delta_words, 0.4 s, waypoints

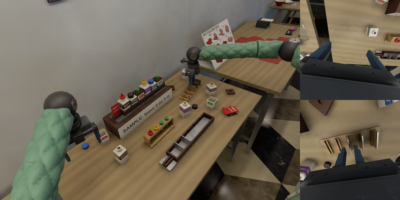R 220 733 1037, 0 100 0, 59 0 81, 24. L -291 541 399, 0 100 0, 79 0 61, 110. Camera 807, -6 64 77, 100 9 0

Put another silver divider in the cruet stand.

R down 28 near 2 L right 0 tipaway 0
